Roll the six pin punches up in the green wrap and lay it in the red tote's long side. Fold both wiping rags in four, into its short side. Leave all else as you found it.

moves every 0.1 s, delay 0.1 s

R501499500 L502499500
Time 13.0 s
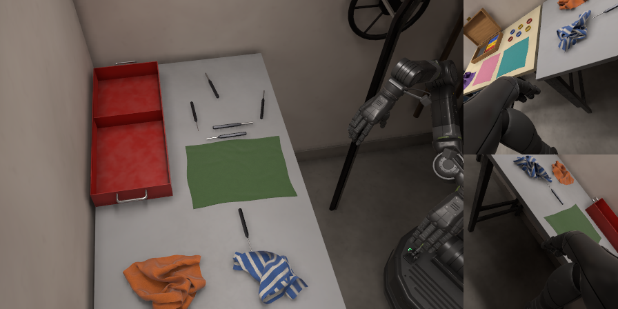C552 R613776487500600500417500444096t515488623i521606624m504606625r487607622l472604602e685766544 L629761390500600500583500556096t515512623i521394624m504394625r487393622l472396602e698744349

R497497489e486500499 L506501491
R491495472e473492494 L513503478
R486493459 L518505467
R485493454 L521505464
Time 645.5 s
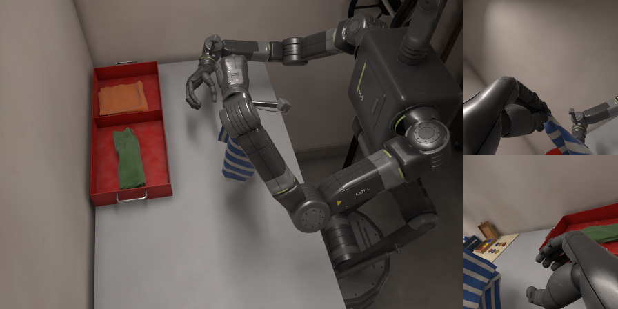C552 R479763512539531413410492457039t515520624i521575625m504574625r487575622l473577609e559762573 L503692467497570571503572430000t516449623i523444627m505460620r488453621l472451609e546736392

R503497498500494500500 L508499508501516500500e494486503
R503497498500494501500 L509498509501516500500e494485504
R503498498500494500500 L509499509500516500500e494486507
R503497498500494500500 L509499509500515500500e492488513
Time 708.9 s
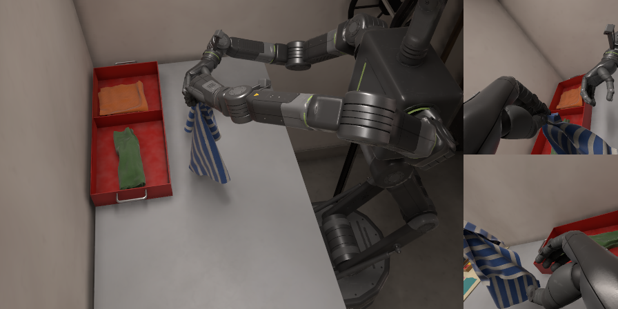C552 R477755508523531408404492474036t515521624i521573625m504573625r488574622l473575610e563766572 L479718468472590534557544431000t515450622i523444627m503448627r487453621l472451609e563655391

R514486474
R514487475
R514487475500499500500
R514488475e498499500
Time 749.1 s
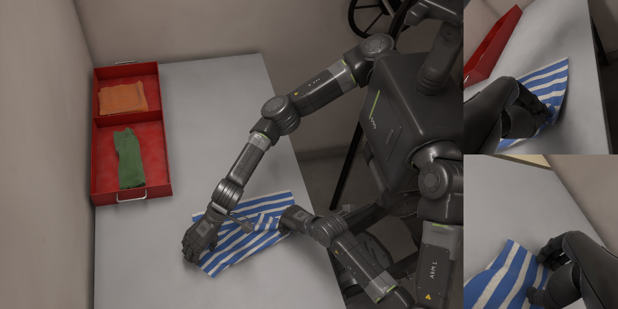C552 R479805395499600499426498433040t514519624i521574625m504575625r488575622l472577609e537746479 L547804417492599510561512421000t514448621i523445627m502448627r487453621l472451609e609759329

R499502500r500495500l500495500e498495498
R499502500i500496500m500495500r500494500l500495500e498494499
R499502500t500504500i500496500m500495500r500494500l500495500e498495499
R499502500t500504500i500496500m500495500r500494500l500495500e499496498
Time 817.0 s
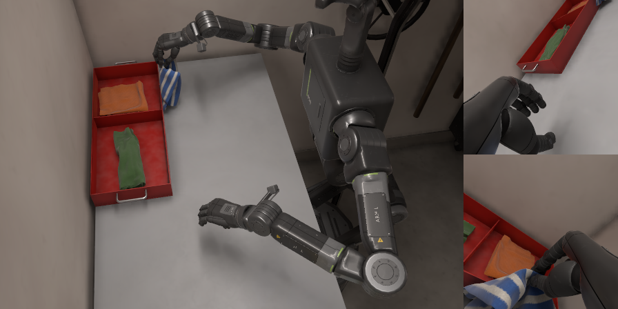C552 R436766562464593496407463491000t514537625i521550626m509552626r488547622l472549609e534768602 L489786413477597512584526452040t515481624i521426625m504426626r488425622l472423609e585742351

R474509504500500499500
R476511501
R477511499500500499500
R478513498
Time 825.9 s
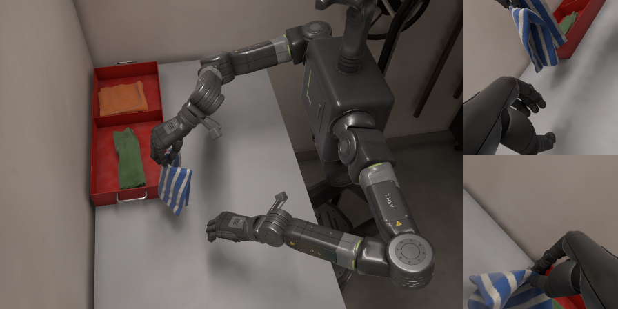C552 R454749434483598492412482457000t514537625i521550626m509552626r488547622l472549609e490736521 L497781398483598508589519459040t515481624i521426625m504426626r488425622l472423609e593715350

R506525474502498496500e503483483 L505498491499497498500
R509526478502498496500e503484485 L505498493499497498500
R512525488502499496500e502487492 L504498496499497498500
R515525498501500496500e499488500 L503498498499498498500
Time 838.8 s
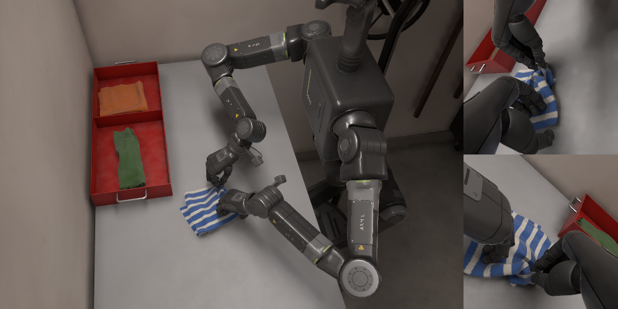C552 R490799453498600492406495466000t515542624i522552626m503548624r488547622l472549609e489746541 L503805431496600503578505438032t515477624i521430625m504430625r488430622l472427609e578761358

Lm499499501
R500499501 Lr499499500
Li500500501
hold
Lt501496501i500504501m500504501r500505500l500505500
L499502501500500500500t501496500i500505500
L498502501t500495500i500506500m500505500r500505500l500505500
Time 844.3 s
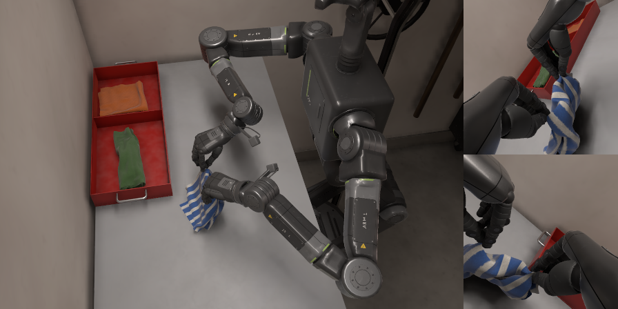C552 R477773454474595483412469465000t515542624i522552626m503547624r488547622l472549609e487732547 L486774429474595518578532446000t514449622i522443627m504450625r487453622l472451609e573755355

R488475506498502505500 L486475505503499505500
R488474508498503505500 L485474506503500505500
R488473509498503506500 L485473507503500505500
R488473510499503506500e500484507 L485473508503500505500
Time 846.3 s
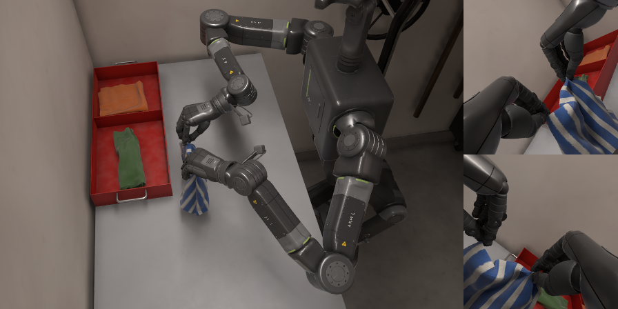C552 R466752460458589481415455473000t515542624i522552626m503547624r488547622l472549609e487722553 L474753434461588526573547450000t514448621i522443627m504450625r487453622l472451609e559758360

hold
hold
hold
hold
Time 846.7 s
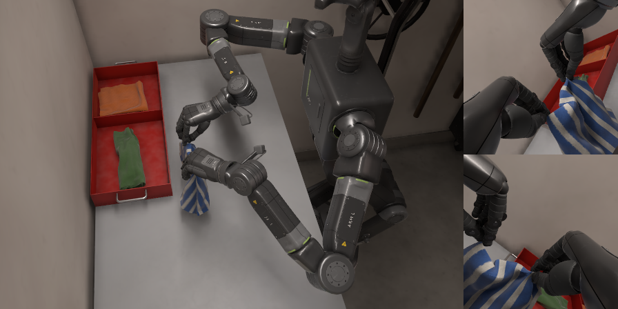C552 R466753460458589481415455473000t515542624i522552626m503547624r488547622l472549609e487722553 L474753434461588526573547450000t514448621i522443627m504450625r487453622l472451609e559758360

hold
hold
hold
hold
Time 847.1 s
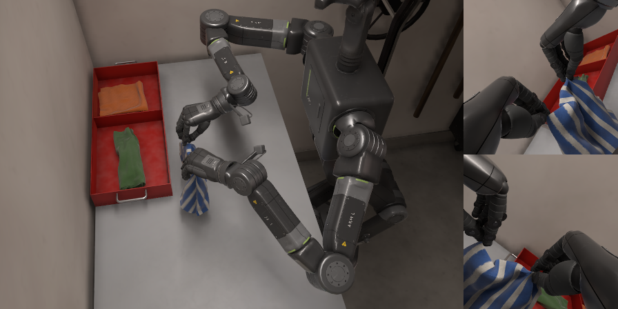C552 R466752460458589481415455473000t515542624i522552626m503547624r488547622l472549609e487722553 L474753434461588526573547450000t514448621i522443627m504450625r487453622l472451609e559758360

hold
hold
hold
hold
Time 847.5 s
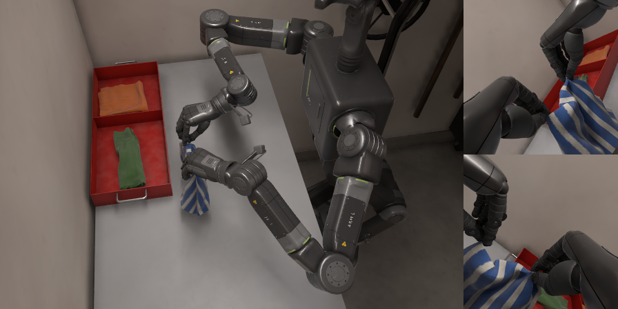C552 R466752460458589481415455473000t515542624i522552626m503547624r488547622l472549609e487722553 L474753434461588526573547450000t514448621i522443627m504450625r487453622l472451609e559758360

hold
hold
B495503497
B487510490
B476519482
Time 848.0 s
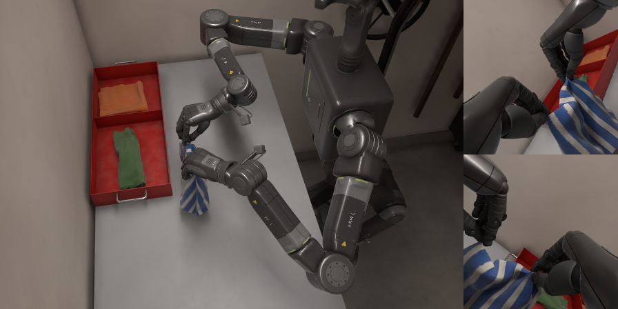C552 R467753461459589481415455473000t515542624i522552626m503547624r488547622l472549609e490722553 L474753435462588526573547449000t514448621i522443627m504450625r487453622l472451609e560758359

B466527475
B458533470
L503498498501500500500 B453538465
B450541462
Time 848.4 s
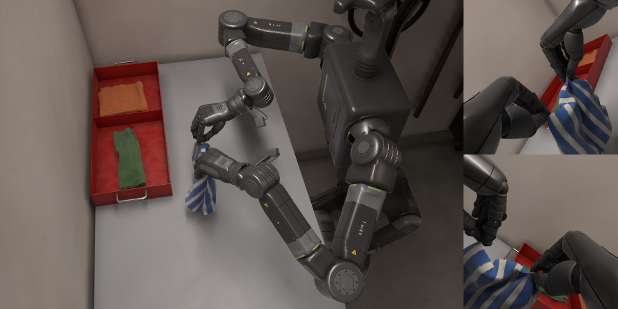C552 R482752460457589485413454480000t515542624i522552626m503547624r488547622l472549609e514721549 L488753433463588529568547444000t514448621i522443627m504450625r487453622l472451609e567757350

L498500500 B449542461
B450541462
B454537466
B460532471
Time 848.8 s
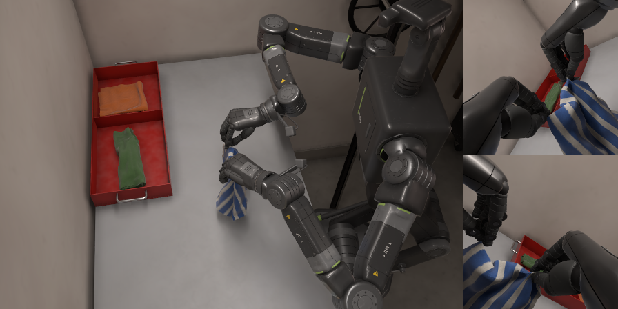C552 R503752456455589490412454489000t515542624i522552626m503547624r488547622l472549609e544722542 L505753429467588534562547437000t515448621i522443627m504450625r487453622l472451609e575758339

B467526476
B476519482
B487510490
hold
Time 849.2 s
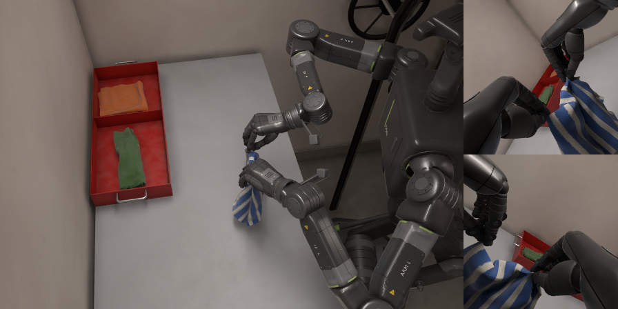C552 R515752452455589493411454495000t515542624i522552626m503547624r488547622l472549609e559722538 L516753425469588536558547433000t515448621i522443627m504450625r487453622l472451609e578758333

hold
hold
hold
hold
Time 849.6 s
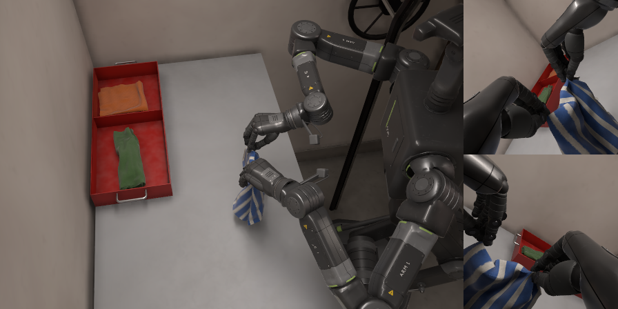C552 R514753453455589492411455495000t515542624i522552626m503547624r488547622l472549609e558722537 L514753426470588536558547433000t515448621i522443627m504450625r487453622l472451609e578758332

hold
hold
hold
hold
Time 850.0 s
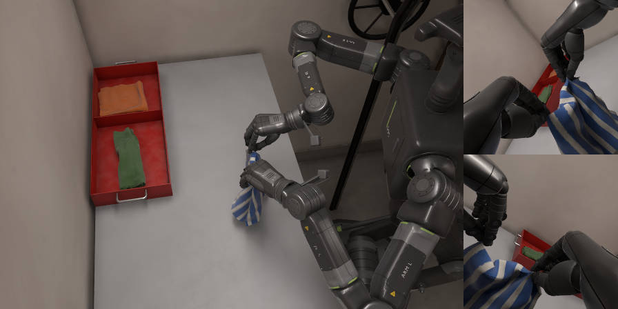C552 R515752452455589493411455495000t515542624i522552626m503547624r488547622l472549609e558722537 L515753425470588536558547433000t515448621i522443627m504450625r487453622l472451609e578758332

R501499501
hold
hold
hold
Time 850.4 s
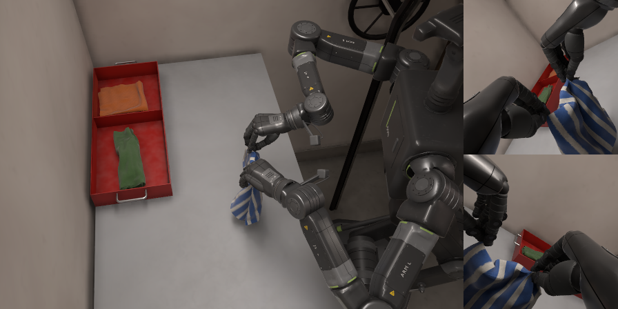C552 R514752453455589493411455495000t515542624i522552626m503547624r488547622l472549609e558722537 L515753426470588536558547433000t515448621i522443627m504450625r487453622l472451609e578758332

hold
L501499501
hold
hold
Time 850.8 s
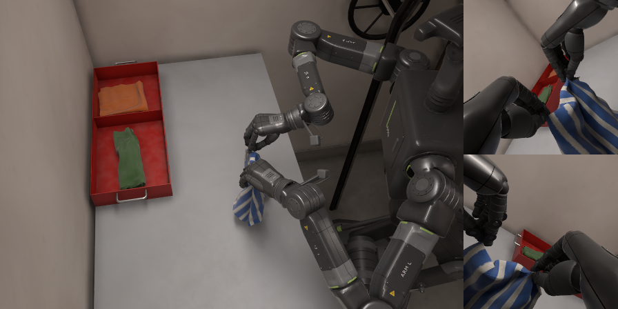C552 R514752453455589493411455495000t515542624i522552626m503547624r488547622l472549609e558722537 L515753426470588536558547433000t515448621i522443627m504450625r487453622l472451609e578758332

hold
hold
hold
hold
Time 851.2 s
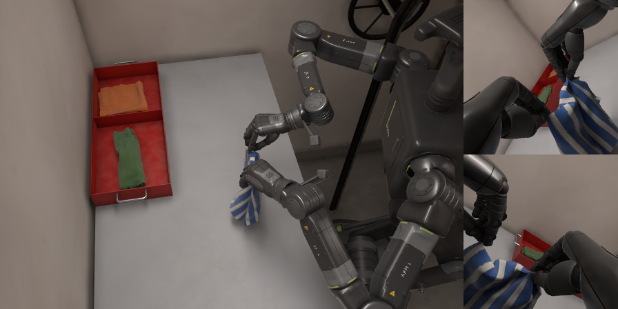C552 R514752453455589493411455495000t515542624i522552626m503547624r488547622l472549609e558722537 L515753426470588536558547433000t515448621i522443627m504450625r487453622l472451609e578758332

hold
hold
hold
hold
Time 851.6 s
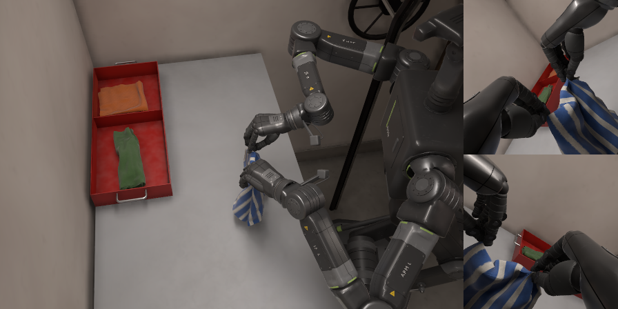C552 R514752453455589493411455495000t515542624i522552626m503547624r488547622l472549609e558722537 L515753426470588536558547433000t515448621i522443627m504450625r487453622l472451609e578758332

hold
hold
hold
hold
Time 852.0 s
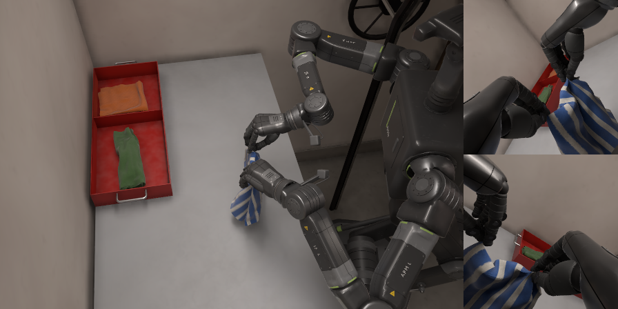C552 R514752453455589493411455495000t515542624i522552626m503547624r488547622l472549609e558722537 L515753426470588536558547433000t515448621i522443627m504450625r487453622l472451609e578758332

hold
hold
hold
hold
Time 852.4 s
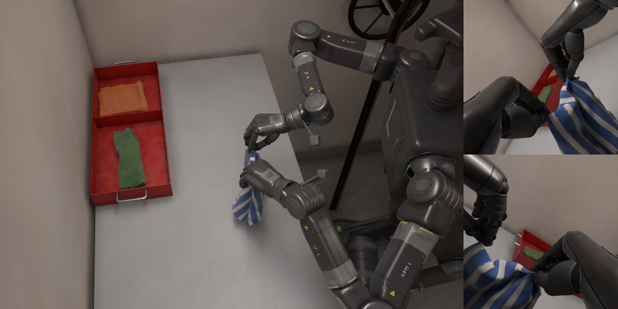C552 R514752453455589493411455495000t515542624i522552626m503547624r488547622l472549609e558722537 L515753426470588536558547433000t515448621i522443627m504450625r487453622l472451609e578758332

hold
hold
hold
hold
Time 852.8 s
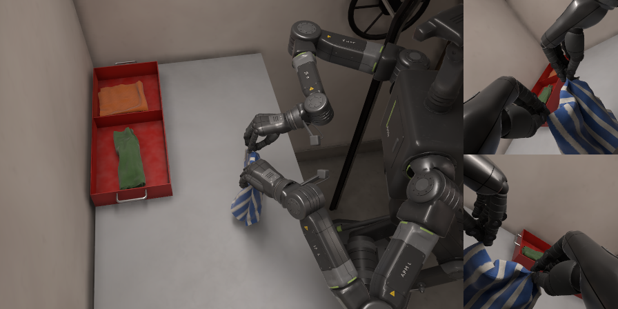C552 R514752453455589493411455495000t515542624i522552626m503547624r488547622l472549609e558722537 L515753426470588536558547433000t515448621i522443627m504450625r487453622l472451609e578758332

hold
hold
hold
hold
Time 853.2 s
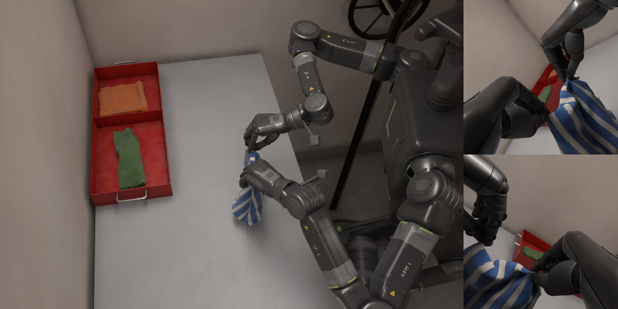C552 R514752453455589493411455495000t515542624i522552626m503547624r488547622l472549609e558722537 L515753426470588536558547433000t515448621i522443627m504450625r487453622l472451609e578758332

hold
hold
hold
hold
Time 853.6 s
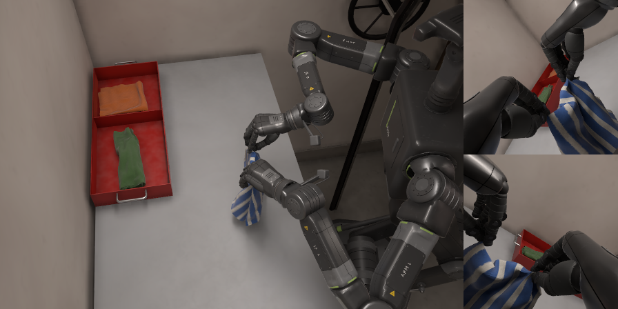C552 R514752453455589493411455495000t515542624i522552626m503547624r488547622l472549609e558722537 L515753426470588536558547433000t515448621i522443627m504450625r487453622l472451609e578758332

hold
hold
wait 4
R501501501 L500500501
R499510501500501501500 L493510501500504500500
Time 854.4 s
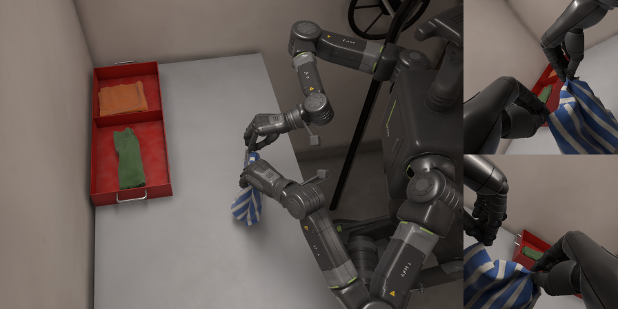C552 R514753453455589493411455495000t515542624i522552626m503547624r488547622l472549609e558722537 L515753425470588536558547433000t515448621i522443627m504450625r487453622l472451609e578758332

R497521502500502501500 L486521501500508500500
R496528502 L481527502500511500500
R496529502499502501500e500517499 L481527502500511501500
R494528503499502501500e500515498 L480527502500511501500
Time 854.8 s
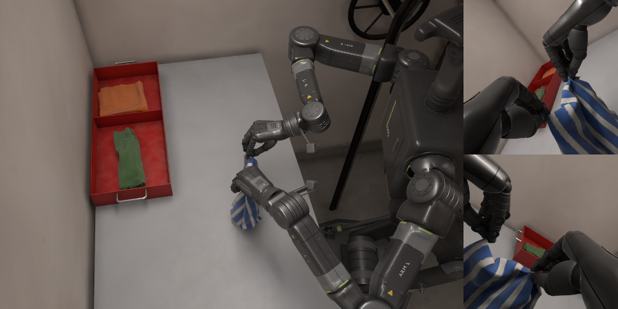C552 R513763453454589494411454497000t515542624i522552626m503547624r488547622l472549609e558728536 L508763426474588540548547426000t515448621i522443627m504450625r487453622l472451609e578761334

R493526504500502501500e500513497 L480526503499510500500
R491523504500502499500 L482521503499507500500
R489518504500502498500 L484517504498505500500
R487516505500502498500 L485516504497503499500
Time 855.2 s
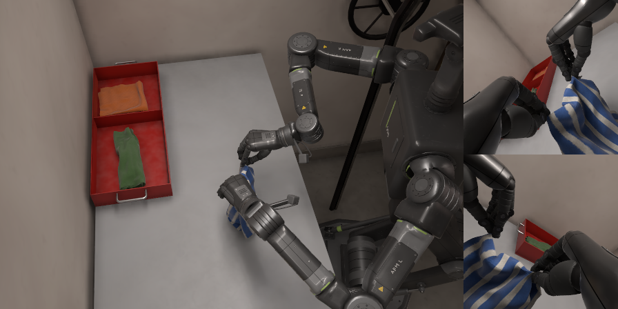C552 R509773454455589495411455500000t515542624i522552626m503547624r488547622l472549609e558733536 L500773427479589541540546421000t515448621i522443627m504450625r487453622l472451609e574765340

R486514505500502498500 L484514505497502499500
R485514506499502498500 L484514505497502499500
R484514506499502497500 L484514505498502499500
R484514506500502497500 L484514505498502499500
